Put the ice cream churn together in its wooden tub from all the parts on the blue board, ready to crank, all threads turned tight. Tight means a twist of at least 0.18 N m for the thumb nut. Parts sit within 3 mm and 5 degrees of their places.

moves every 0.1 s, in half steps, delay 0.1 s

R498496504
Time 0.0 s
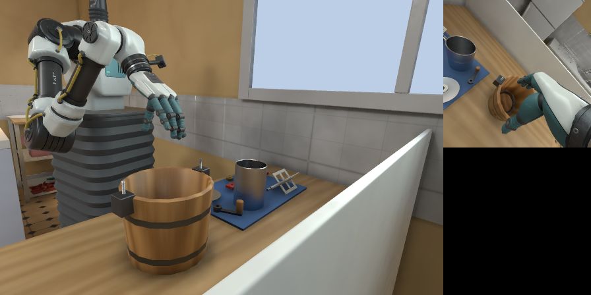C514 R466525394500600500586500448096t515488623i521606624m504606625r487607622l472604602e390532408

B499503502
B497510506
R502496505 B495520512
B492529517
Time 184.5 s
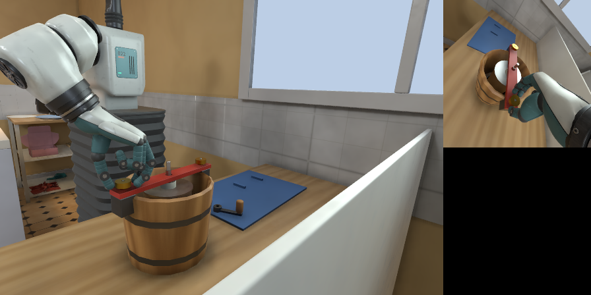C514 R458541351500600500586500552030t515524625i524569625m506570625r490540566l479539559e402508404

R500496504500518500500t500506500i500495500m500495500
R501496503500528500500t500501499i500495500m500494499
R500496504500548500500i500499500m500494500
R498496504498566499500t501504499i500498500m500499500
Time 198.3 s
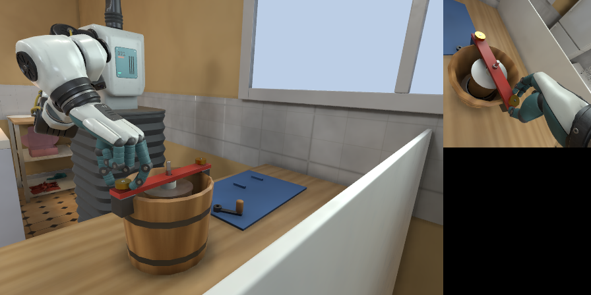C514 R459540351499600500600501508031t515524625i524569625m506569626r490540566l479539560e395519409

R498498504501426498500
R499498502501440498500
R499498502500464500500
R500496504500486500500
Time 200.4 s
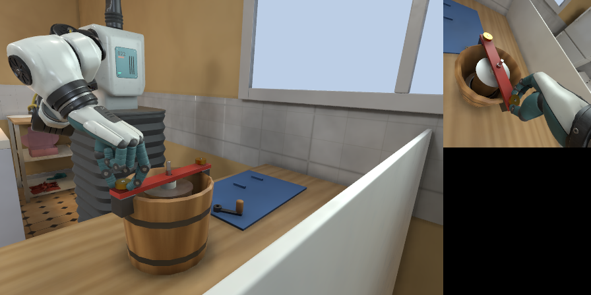C514 R458541351500600500600500500019t515529624i524563625m507563625r490540560l479540555e393521410

R500496504499542502500
R500496504499542502500
R500496504498542499500i497486495r500501498l500501498
R500496504498540499500
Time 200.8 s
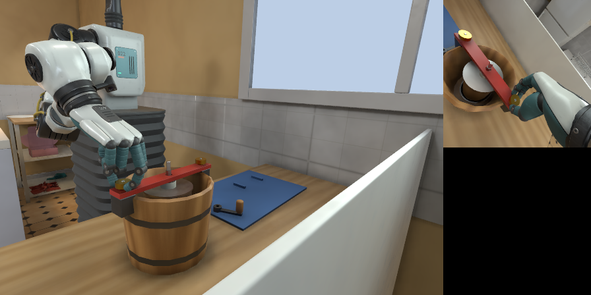C514 R458541351500600500594500467019t515529624i524564625m507563625r490541558l479540552e393527416

R500496504500542500500
R501496503499542502500r499502499l500501500
R501496503499542502500
R501496503499542502500
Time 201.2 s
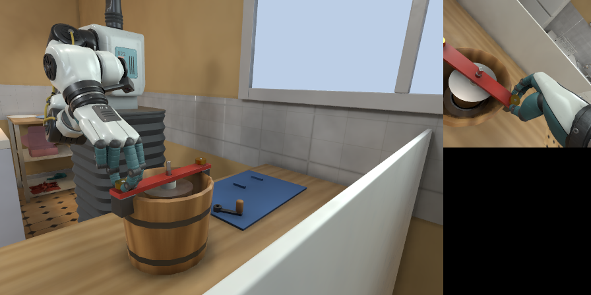C514 R458541351500600500583500444019t515529624i524564625m507563625r490542556l478541551e395529420

R501496503500542500500
R501496503500542500500
R501496503499540502500
R501496503499542502500
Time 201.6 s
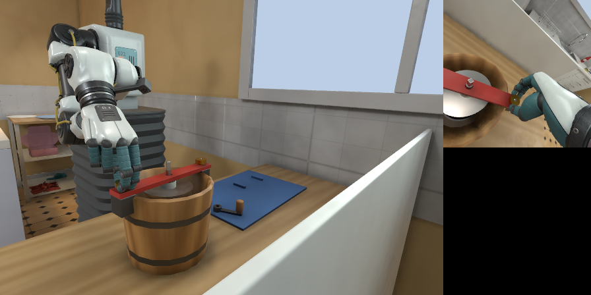C514 R458541351500600500563500422019t515529624i524563625m507563625r490543556l478542551e400531425

R501496503499542502500
R501496503500542500500
R501496503500542500500
R501496503499542502500
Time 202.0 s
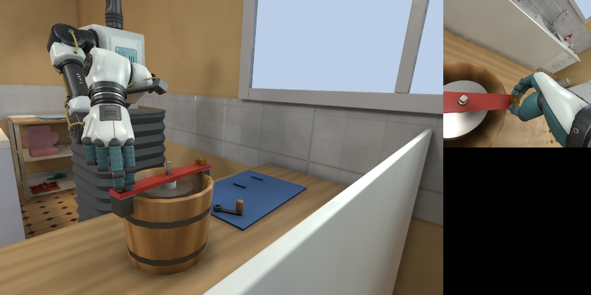C514 R458541351500600500538500407019t515529624i524563625m507563625r490543556l478542551e406531429

R501496503499542502500
R501496503499542502500
R501496503500542500500t505531488m499485493
R501496503500540500500
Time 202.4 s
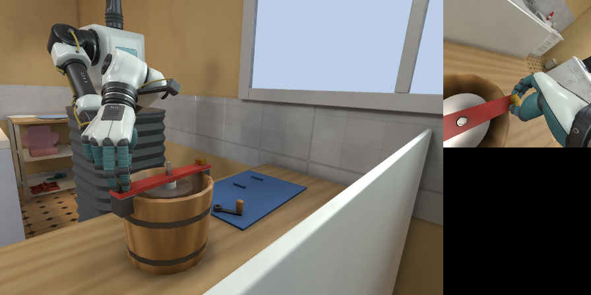C514 R458541351500600500509500400019t515529624i524563625m507563625r490543556l478542551e411529432

R501496503500542500500
R501496503499542502500
R501496503499542502500
R501496503502542501500
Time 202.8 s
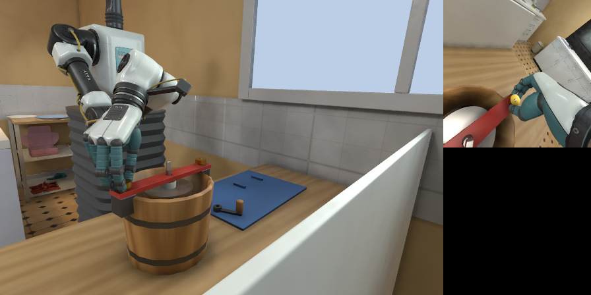C514 R458541351500600499480499402019t515529624i524563625m507563625r490543556l478542551e416526432

R501496503502542501500
R501496503500542500500
R499496502500542500500
R499496502500542500500
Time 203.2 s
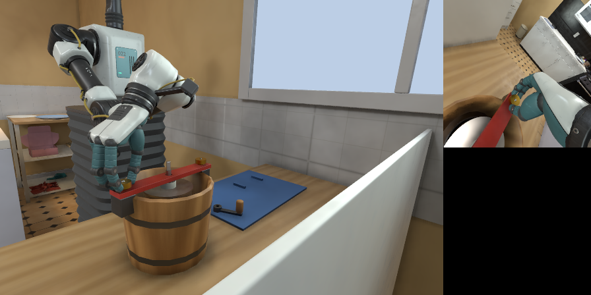C514 R458541351500600500452500412019t515529624i524563625m507563625r490543556l478542551e421521431

R499494502501542503500
R499494502501542503500
R499496502500542500500
R499496502500542500500t504528489i498487495m499487494
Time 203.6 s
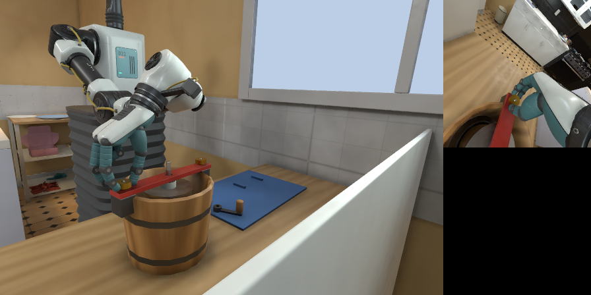C514 R458541351499600500429499430019t516529624i524563625m507563625r490543556l478542551e425514428

R499496502500534500500t504531488i498486495m499485494
hold
Ri497486495
Rm499485493
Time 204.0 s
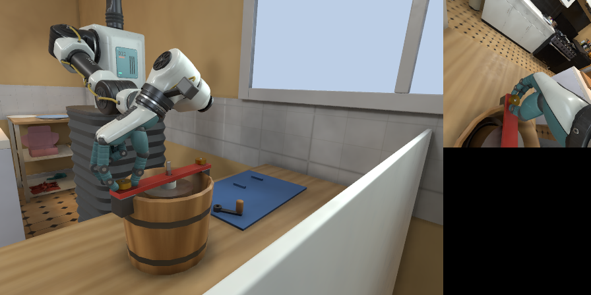C514 R458541351500600499415499447019t515529624i525563625m506563626r490543556l478542551e428507425

hold
R499496502500496500500t503524492i498489496m500489495
R499494502500476500500t501508498i500496499m501496499
R499494502500450500500t500499500i500501500m501501500
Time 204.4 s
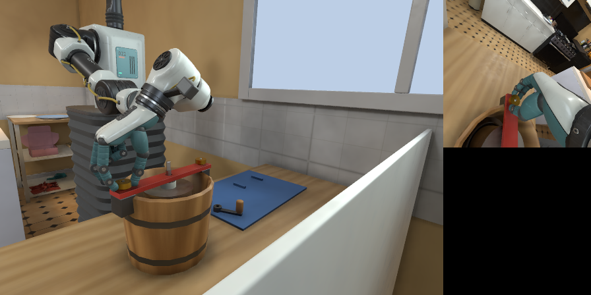C514 R458541351500600500415500447019t516529624i524563625m505562625r490543556l478542551e428507425

R499492502500426500500t500497500i500503500m500503500
R499492502500412500500t500496500i500505500m500505500
R498494504500400500500t499496499i500506500m500507499r500498504l501498503
R500496504500392500500i500503500r500499504l500499503
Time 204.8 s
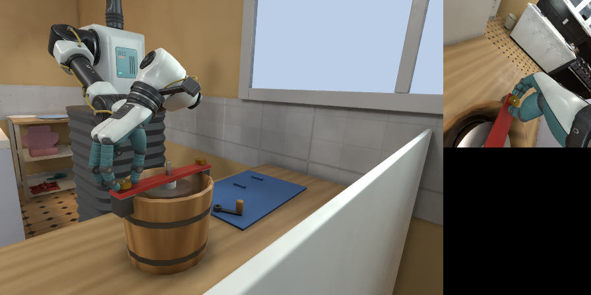C514 R458540351500600500447500415026t516525625i524567625m506566626r490543556l478542551e422519430

R500496504500388500500t499500500m500502500r500498507l500499504
R501494503500384500500r500500504l500499502
R499494502500384500500r500500503l500500502
R501496503500386500500r500500502l501498503
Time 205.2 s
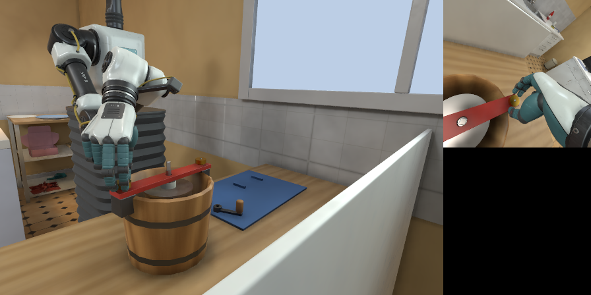C514 R458540351499600500532500405032t515523624i524570625m506570625r490541563l478540556e406530428

R500498504500384500500r500500502
R500496504503384499500r500500502l501499503
R498498504503386499500r500500502
R499498502503388499500r500499501
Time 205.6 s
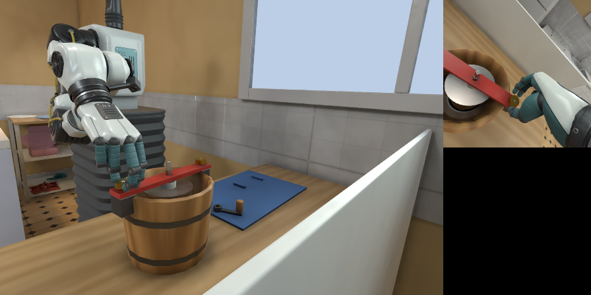C514 R458540351499600499591501458031t515524624i524570625m506570626r490541565l479539559e394526415

R499498502503396499500
R501496503503406499500
R500498504503420499500
R498498504501434498500
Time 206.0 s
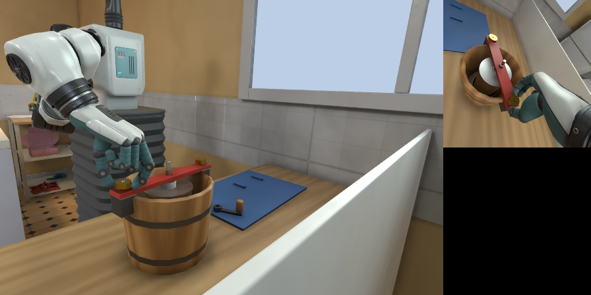C514 R459541351499600500597501526031t515524624i524570625m506570626r490540566l479539560e398513406

R498498505500458500500
hold
R498496504
hold
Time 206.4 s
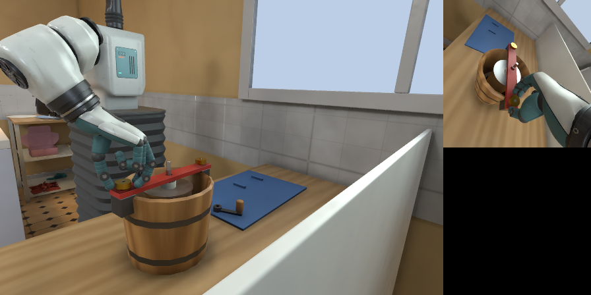C514 R458541351500600500587500549031t515524624i524570625m506570626r490540566l479539560e401508404

hold
Rt500505500i500496500m500495500
hold
R499496502500502500500t500505500i500496500m500494500
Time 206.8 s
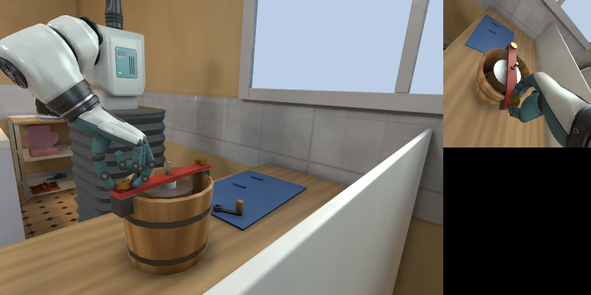C514 R458541351499600500587500549027t515526625i524568625m506567626r490540566l479539560e402508404

Rt500500499i500496501m500494500
R498498504500504500500i500498500m500499499
R498498504t501512497i499496498m500495497r500500499l500500499
R498498504498504499500t502525492i498491496m500490495r500500497l501500497
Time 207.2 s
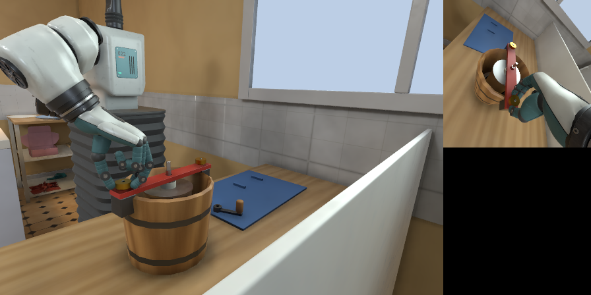C514 R458541351500600500588500547023t515527624i524565625m506564625r490540566l479539559e401509404

R498496504498506499500t504533488i498487495m499486494
R500496504500506500500t504530489r500500497l501501497
R500494504500508500500i498486496r500500497l501500497
R500494504500510500500l500500498
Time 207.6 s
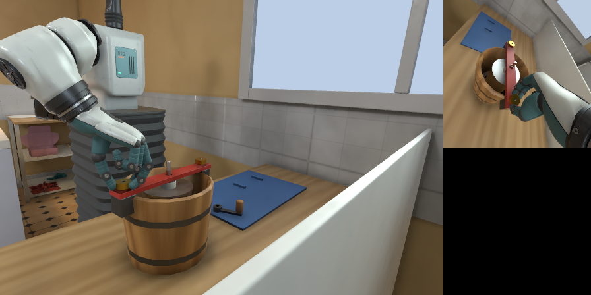C514 R458541351500600500590500544019t514530624i524565625m505563625r490540562l479539556e400510404

R500496504500512500500i498486495r500500497l500500498
R500496504500514500500
R500496504500516500500r500501497l500501498
R500494504500522500500
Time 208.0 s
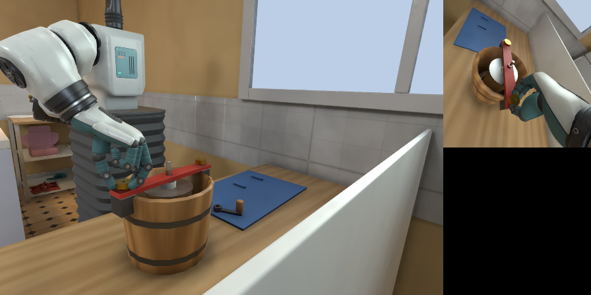C514 R458541351500600500593500536019t513530624i524564625m505562625r490540559l479539554e399512405

R500496504500528500500
R500496504498530499500t506529488r500501499l500501499
R500496504498532499500
R502496505500532500500
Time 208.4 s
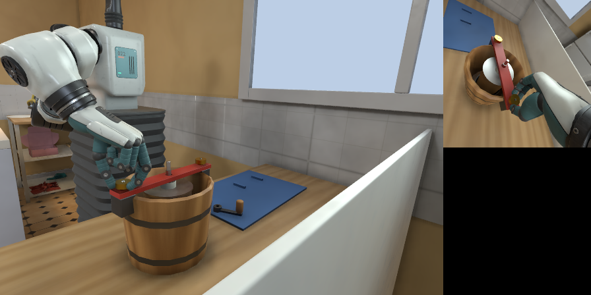C514 R458541351500600500599500515018t514530624i524565625m505562625r490541557l478541552e395518408

R502494505500532500500i497485495m501488495r499501499l500501499
R502494505500532500500
R502496505500532500500
R502496505500532500500
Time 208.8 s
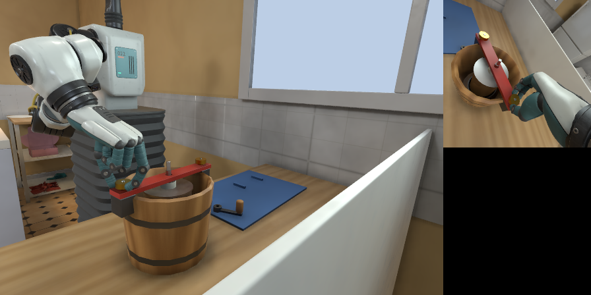C514 R458541351500600500600500495019t514530624i524565625m506563625r490542556l478542551e393521410

R502496505500530500500
R503496503500532500500
R503496503498532499500
R503496503498532499500
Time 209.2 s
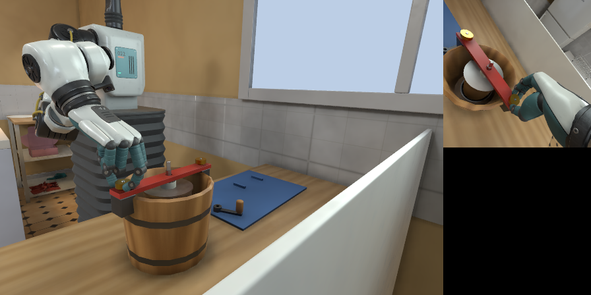C514 R458541351500600500596500473019t514530624i524565625m506562625r490542556l478542551e393525413

R503496503500532500500
R503496503500532500500
R503496503500530500500
R503494503500530500500
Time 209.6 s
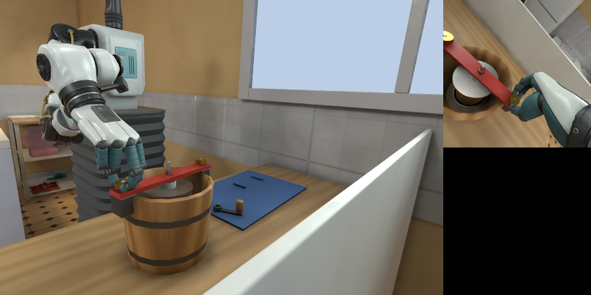C514 R458541351500600500588500452019t515530624i524565625m506562625r490542556l478542551e394528417

R503496503500532500500
R503496503497532501500
R503496503497532501500
R503496503500532500500
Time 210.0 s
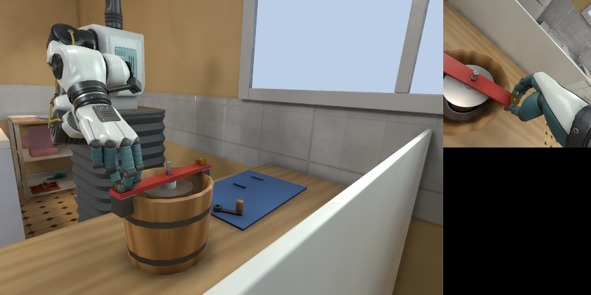C514 R458541351500600500575500434019t515530624i524565625m506562625r490542556l478542551e397530421

R504496502500532500500
R504496502500532500500
R504494502500532500500
R504496502500532500500
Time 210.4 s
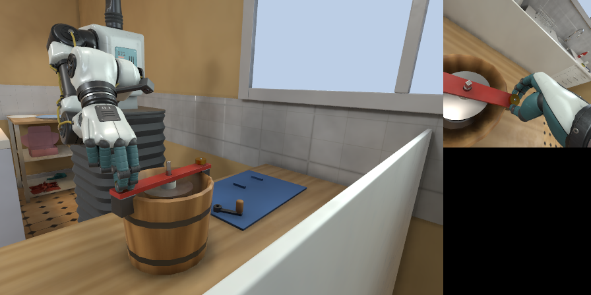C514 R458541351500600500557500418019t514530624i524565625m506562625r490542556l478542551e401531426

R504496502497532501500
R504494502497532501500
R504494502500532500500
R504496502500532500500
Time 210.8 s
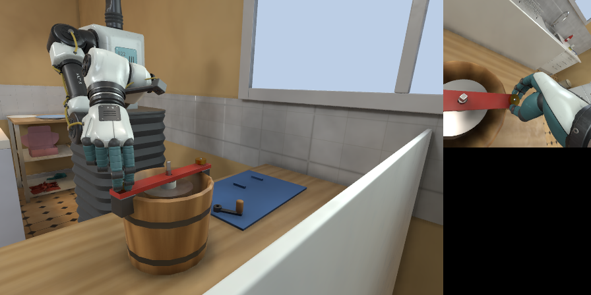C514 R458541351500600500537500407019t514530624i524564625m506562625r490542556l478542551e406531429

R504496502500532500500
R504494502499532502500t507529488r500501499
R504494500499532502500
R504496500500532500500
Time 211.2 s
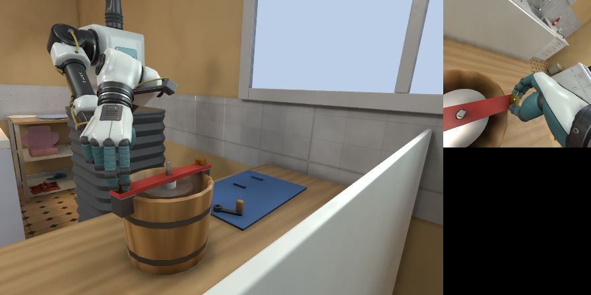C514 R458541351500600500518500402019t515529624i524564625m506562625r490543556l478542551e409530431

R501496503500496500500
hold
hold
Rt502529489m500490496
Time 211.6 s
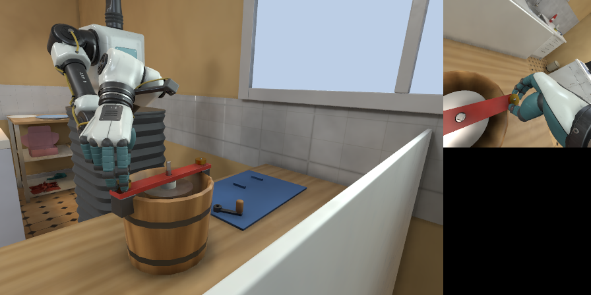C514 R458541351500600500517500401019t517529624i524565625m506561624r490543556l478542551e410530431

hold
hold
R501496503500500500500
hold
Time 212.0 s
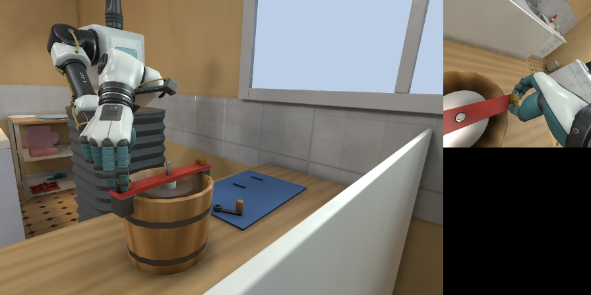C514 R458541351500600500517500401019t517529624i524565625m506561625r490543556l478542551e410530431

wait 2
Rt502526490i498486495m500491496
Rt501512496i499494498m500496498
Rt500499500i500501500m500501500
Rt500497500i500502500m500502500
Rt500496500i500504500m500504500
Rt499492500i500509500m500511500r500499502l500499501
Ri500507500m500512500r500498506l501498505
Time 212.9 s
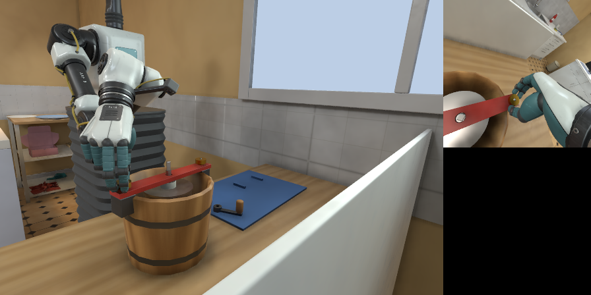C514 R458541351500600500517500401027t517525624i524569625m506565625r490543556l478542551e410529431

Rt499496500i500503500m500507500r500499505l500499504
Rm500501500r500499503l501498504
Rr500500502l501498503
Rr500500502l501499503
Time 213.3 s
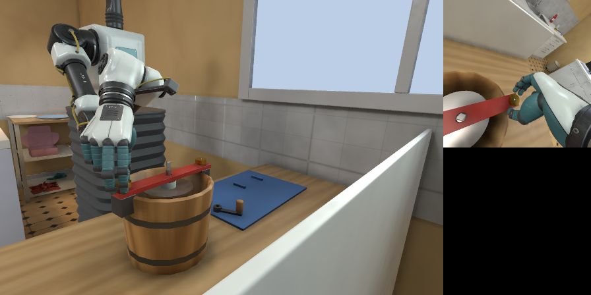C514 R458541351500600500517500401039t516520624i524574625m506574625r490541561l478539556e410529431

Rr500500502
Rr500500502l500500502
Rr500500502
Rr500500502l500500501
hold
Rr500499501
R501490503
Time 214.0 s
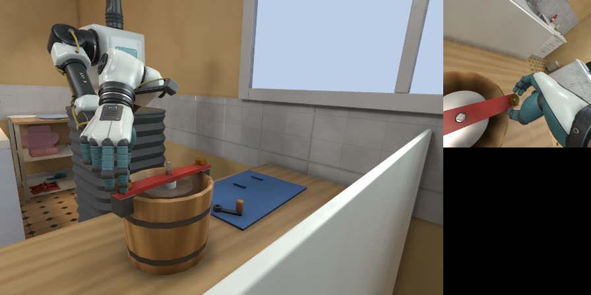C514 R458541351500600500517501401039t516520624i524573625m506574625r490541565l478539559e410530431

R501484503
R501478503
R501476503
R501476503
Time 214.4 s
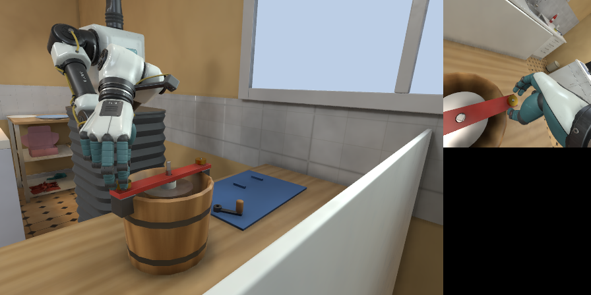C514 R458539351500600501517501401039t516520624i524573625m506574625r490540566l478539559e410529430

R500482504
hold
hold
hold
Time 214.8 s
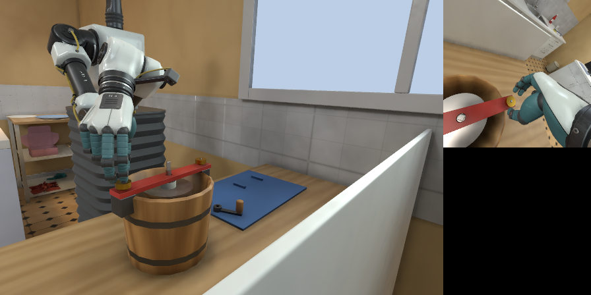C514 R458536351500600500517500401039t516520624i524573625m506574625r490540566l478539559e411528430

R501502503
R504506502498500499500
R503514503
R501516503
R499516502
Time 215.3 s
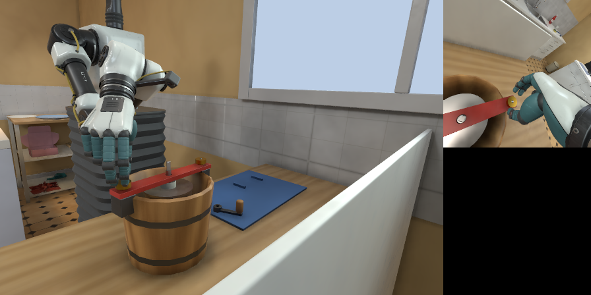C514 R458538351500600500517500401039t516520624i524573625m506574625r490540566l478539559e411528430

R499510502
hold
hold
hold
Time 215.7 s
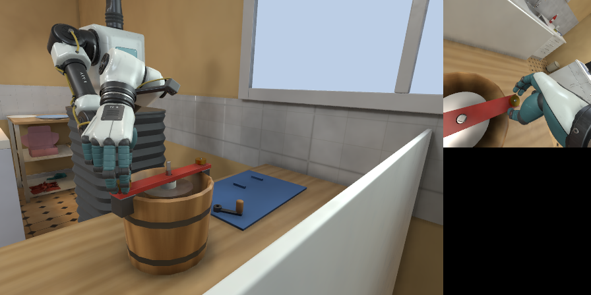C514 R458541351500600500517500401039t516520624i524573625m506574625r490540566l478539559e410529431

R500496504500476500500t500503500m500499500
R500494504500448500500t500512498i499495499m500495499r500500498l501501499
R498494504500422500500t500504500i500499500m500499500r500501500l501500500
R499494502500406500500t501513497i499493499m500493498r500501498l500501499
